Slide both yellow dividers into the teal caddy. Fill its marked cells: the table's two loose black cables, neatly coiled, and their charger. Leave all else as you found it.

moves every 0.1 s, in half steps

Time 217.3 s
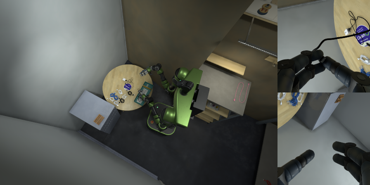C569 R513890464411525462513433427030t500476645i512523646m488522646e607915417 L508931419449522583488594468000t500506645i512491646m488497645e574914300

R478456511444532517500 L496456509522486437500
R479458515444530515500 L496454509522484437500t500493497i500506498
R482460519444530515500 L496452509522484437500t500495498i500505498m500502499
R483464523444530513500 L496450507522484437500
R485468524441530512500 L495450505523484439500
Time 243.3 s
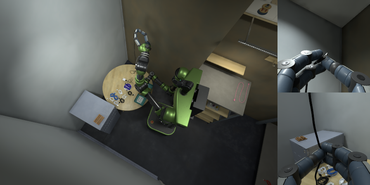C569 R502909437405499468468500595000t500495646i512505647m488505647e612914412 L503677428460441570587499549000t500504644i512490647m488498645e511796379

Re499470502 L503470495e498470499
Re499462502 L503462495e498464499
R501500498e498456500 L503456495e498458499
Re499452502 L503452495e498454499
Re497450503 L501448496e498450499
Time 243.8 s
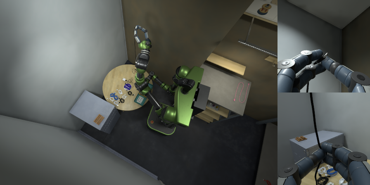C569 R502909437405499468468500595000t500495646i512505647m488505647e612906412 L503670428460441570587499549000t500504644i512490647m488498645e511788379

Re497448503 L501446496e498448499
Re495446505 L501444496e497446497
Re493446506 L503444495e498446499
Re494446508 L503446495e498448499
R501498498e492446508 L503448495e498450499
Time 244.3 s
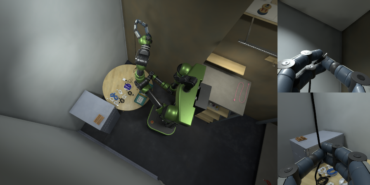C569 R502909437405499468468500595000t500495646i512505647m488505647e611895412 L503658428460441570587499549000t500504644i512490647m488499645e511777379

Re492450508 L503452495t500493497i500510495e498454499
Re492456508 L503456495e498458499
R501498498e494464508 L501464496e498464499
Re493472506 L501470496e498472499
R501496498 L501478496t500492496
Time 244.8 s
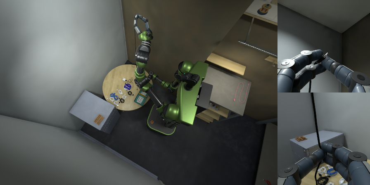C569 R502909437405499468468500595000t500495646i512505647m488505647e609886414 L503650428460441570587499549000t500505644i512490646m488499644e511769379

L503486495
L503492495
Lt500493497i500509496
hold
hold
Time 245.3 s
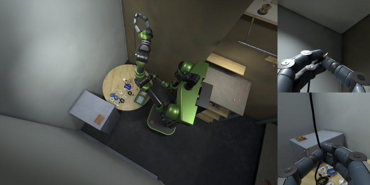C569 R502909437405499468468500595000t500495646i512505647m488505647e609885414 L503648428460441570587499549000t500505644i512490646m488499645e511767379

hold
hold
hold
hold
hold
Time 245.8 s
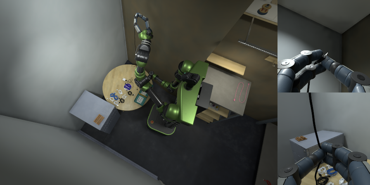C569 R502909437405500468468500595000t500495646i512505647m488505647e609885414 L503648428460441570587499549000t500505644i512490646m488499645e511767379

R500512500
R498524500
R496534501
R497538503
R497538503
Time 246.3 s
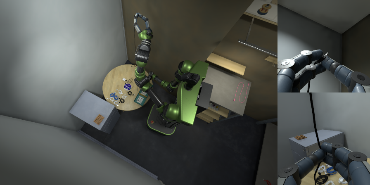C569 R502913437405499468468500595000t500495646i512505647m488505647e608885415 L503648428460441570587499549000t500505644i512490646m488499645e511767379

R499538502
R498538500
R498536500
R499538502
R499538502
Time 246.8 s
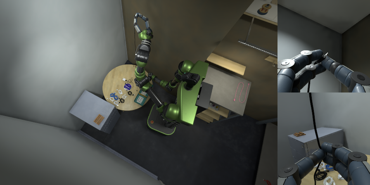C569 R501922438405499468468500595000t500495646i512505647m488505647e604885419 L503648428460441570587499549000t500505644i512490646m488499645e511767379

R497538503
R496536501
R498524500
hold
hold
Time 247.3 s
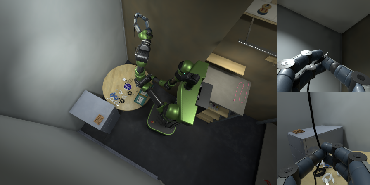C569 R500929439405499468468500595000t500495646i512505647m488505647e601884422 L503648428460441570587499549000t500505644i512490646m488499645e511767379

hold
hold
hold
hold
hold
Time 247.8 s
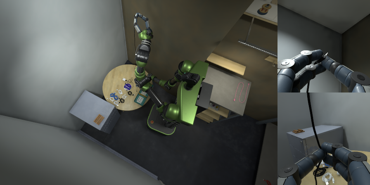C569 R500929439405499468468500595000t500495646i512505647m488505647e601884422 L503648428460441570587499549000t500505644i512490646m488499645e511767379

hold
R501500498 L503496495
Re490486509 L503490495e498492499
Re485474514 L503480495e498482499
Re478460522 L503470495e496472499
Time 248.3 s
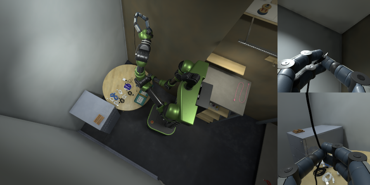C569 R500929439405499468468500595000t500495646i512505647m488505647e600882423 L503647428460441570587499549000t500505644i512490646m488499645e511766379

R500500498e473454525 L503464495e496466499
Re472450527 L501460496e498462499
R501498498e472452527 L501462496e498462499
Re476460522 L501468496e497468497
L503478493
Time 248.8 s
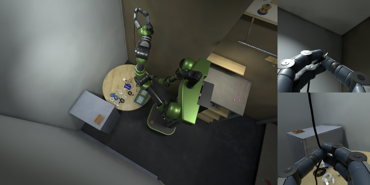C569 R500929439405499468468500595000t500495646i512505647m488505647e595873428 L503640428460441570587499549000t500505644i512490646m488499645e511758379

hold
hold
hold
hold
hold
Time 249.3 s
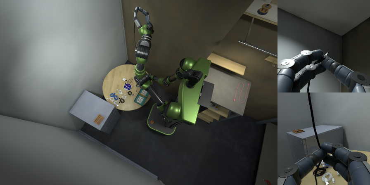C569 R500929439405499468468500595000t500495646i512505647m488505647e594872428 L503639428460441570587499549000t500505644i512490646m488499645e511757379

hold
hold
R500498498e488488511 L503494495e498494499
Re480476519 L503484495e498486499
Re470460528 L503474495e498476499
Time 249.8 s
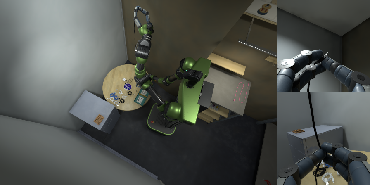C569 R500929439405499468468500595000t500495646i512505647m488505647e593871429 L503638428460441570587499549000t500505644i512490646m488499645e511756379

Re463452535 L501470496e498472499
Re460450538 L501470496e498472499
Re463456535 L503476495e498476499
Re475472524 L503484495
hold
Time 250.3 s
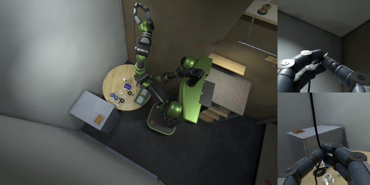C569 R500929439405499468468500595000t500495646i512505647m488505647e586862436 L503632428460441570587499549000t500505644i512490646m488499645e511751379

hold
R501496498
hold
hold
hold
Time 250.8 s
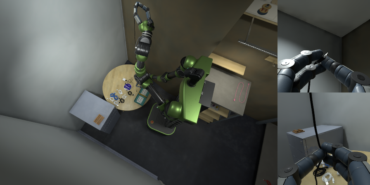C569 R500929439405499468468500595000t500495646i512505647m488505647e587862436 L503632428460441570587499549000t500505644i512490646m488499645e511751379

hold
hold
hold
hold
hold
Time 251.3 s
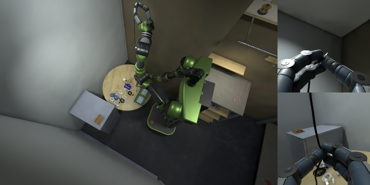C569 R500929439405499468468500595000t500495646i512505647m488505647e587862436 L503632428460441570587499549000t500505644i512490646m488499645e511751379

Rt500511494i500492496m500492496
Rt500498497i500504498m500504498
Rt500485499i500515499m500515499
Rt500481500i500518500m500518500
Rt500481501i500518501m500518501
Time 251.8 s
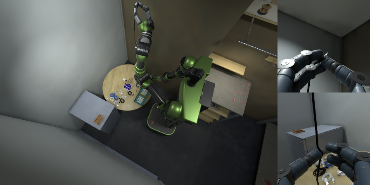C569 R500929439405499468468500595014t500484645i512515646m488515646e587862436 L503632428460441570587499549000t500505644i512490646m488499645e511751379

Rt500491501i500509501m500509501
Rt500498500i500503500m500503500
hold
R519490504
R549478515
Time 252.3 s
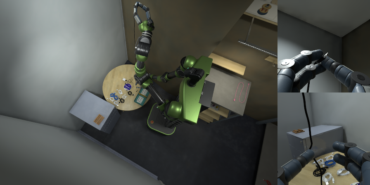C569 R500929439405499468468500595030t500476645i512523646m488523646e587862435 L503632428460441570587499549000t500505644i512490646m488499645e511751379

R570462529499504496500
R576448542501508494500
R564434555499518488500
R549422569498526482500
R539414577497532478500
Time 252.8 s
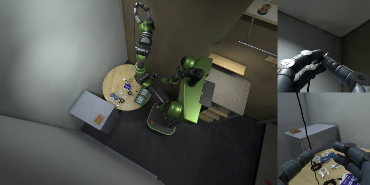C569 R514919449403506475476502597030t500476645i512523646m488523646e605868421 L503632428460441570587500549000t500505644i512490646m488499645e511751379

R532408585499534478500
R530408585498536476500
R531408587498536476500
R519402574499534478500
R501390555499532480500
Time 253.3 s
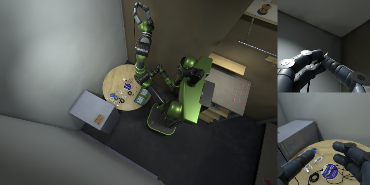C569 R520900468403524500501505600030t500476645i512523646m488523646e613869410 L503632428460441570587499549000t500505644i512490646m488499645e511751379

R483380539499532480500
R474374531497532480500
R473372527497530480500
R472372527497530480500
R472372529499530480500
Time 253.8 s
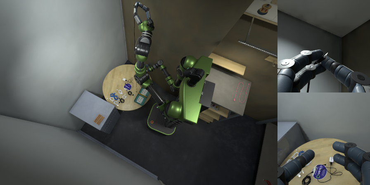C569 R516875476410539520524505597030t500476645i512523646m488523646e614869409 L503632428460441570587499549000t500505644i512490646m488499645e511751379

R472372529499530480500
R472372529499530480500
R473372527497530480500
R478398522498524484500
R488436511
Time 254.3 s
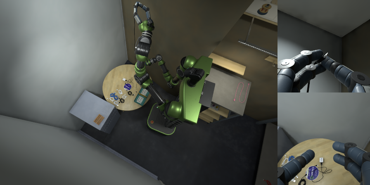C569 R510850483423552537544501590030t500476645i512523646m488523646e605868421 L503632428460441570587499549000t500505644i512490646m488499645e511751379

hold
R501492498500502500500
hold
hold
hold
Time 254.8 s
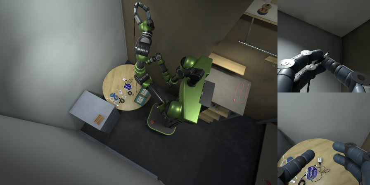C569 R510847484425554539547500589030t500476645i512523646m488523646e603868423 L503632428460441570587499549000t500505644i512490646m488499645e511751379

hold
R500492498e500492500 L501492496e497494497
R501480498e500480500 L501480496e498482499
R501464498e500464500 L503464493e498466499
R503450497e499452502 L504450493e497452497
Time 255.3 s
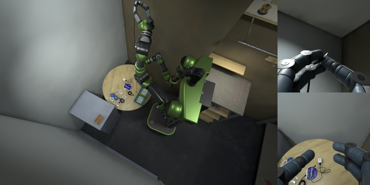C569 R509844484425554539546500589030t500476645i512523646m488523646e603865423 L502630428460441570587499549000t500505644i512490646m488499645e511748379

R501436498e495446505 L504436493e499438496
R501430498e494444508 L503432495e499434496
R501434496e495444505 L501436496e499438496
R501442496e499446502 L501442496e498444499
R501446496e498446500 L501444496e498446499
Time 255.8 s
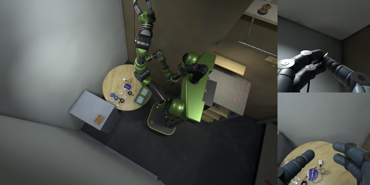C569 R510831484425554539546500589030t500476645i512523646m488523646e602854423 L503617428460441570587500549000t500505644i512490646m488499645e511735378

R501446498e498446500 L503446495e498446499
R501444498e498446500 L503446495t500492496i500508497e498448499
R501444498e500446500 L503446493e498448499
R501444498e498446500 L503444493e498446499
R501446498e500446500 L503446493e498446499
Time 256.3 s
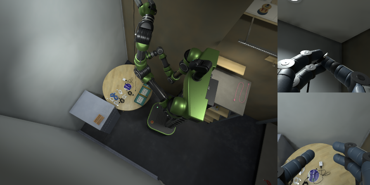C569 R510821484425554539546500589030t500476645i512523646m488523646e602842423 L503607428460441570587499549000t500504644i512490647m488499645e511724378

R501446496e500446500 L503446495e498448499
R501444496e500446500 L503446495e498448499
R501448496e501446498 L503450495e498452499
R501458498e505450495 L503460495e496462501
R501476498e503466495 L503476495
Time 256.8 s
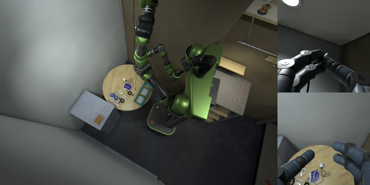C569 R509810484425554539546500589030t500476645i512523646m488523646e603831423 L503596428460441570587499549000t500504644i512490647m488499645e511714378

hold
hold
L501496494
hold
hold
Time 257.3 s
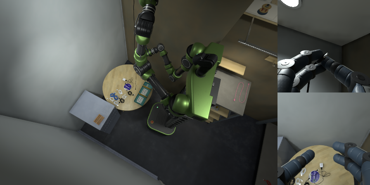C569 R509809484425554539546500589030t500476645i512523646m488523646e603829422 L503594428460441570587499549000t500504644i512490647m488499645e511712379

hold
hold
hold
L503498495
hold
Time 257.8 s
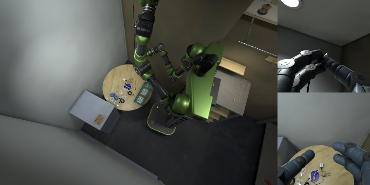C569 R510808484425554539546500589030t500476645i512523646m488523646e603829422 L503594428460441570587499549000t500504644i512490647m488499645e511712379

hold
hold
hold
hold
B494505506
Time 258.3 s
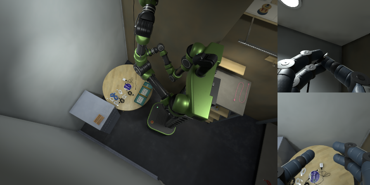C569 R509808484425554539546500589030t500476645i512523646m488523646e603829423 L503594428460441570587499549000t500504644i512490647m488499645e511712379

B484513516
B472523528
B463530538
B455536545
R507490484 B450539549
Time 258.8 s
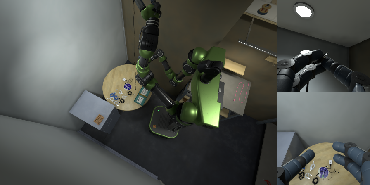C569 R505808457422554531537500593030t500476645i512523646m488523646e606829405 L504594400453441566581499558000t500504644i512490647m488499645e518712352

B449540550
L503500512498500500500 B452537548
B458533543
B467526535
B478518524
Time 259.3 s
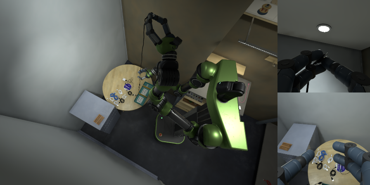C569 R506807413418553519522500598030t500476645i512523646m488523646e612829379 L515593356443441557571500570000t500504644i512490647m488499645e534712312

B489509512
hold
hold
hold
hold
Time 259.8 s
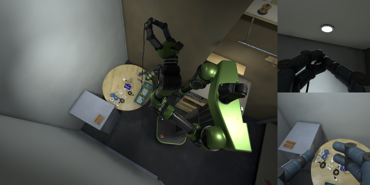C569 R505809409417554517520500598030t500476645i512523646m488523646e613829376 L514594354442442557570500572000t500504644i512490647m488499645e537712308

hold
hold
hold
hold
hold
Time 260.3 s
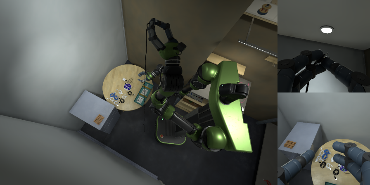C569 R507808408417553517520500598030t500476645i512523646m488523646e613829376 L516593352442441556570500572000t500504644i512490647m488499645e537712308

hold
L502500500
hold
hold
hold
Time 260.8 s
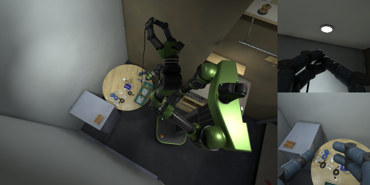C569 R506808409417554517520500598030t500476645i512523646m488523646e613829376 L515594354442441556570500572000t500504644i512490647m488499645e537712308

hold
L499504494499498502500
L483532481494484510500
L465562467486470520500
L454586451482458529500
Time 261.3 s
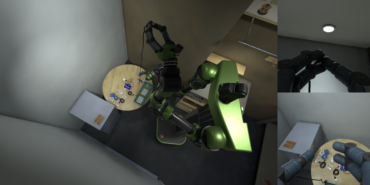C569 R506808409417554517520500598030t500476645i512523646m488523646e613829376 L513598351441440554564505576000t500504644i512490647m488499645e535716307

L448596446481454531500
L448598445481452531500t500491496i500510496m500505498
L448598446481452531500t500490495i500511495m500506497
L451596448479452532500t500488495i500512495m500507497
L451596450479454532500
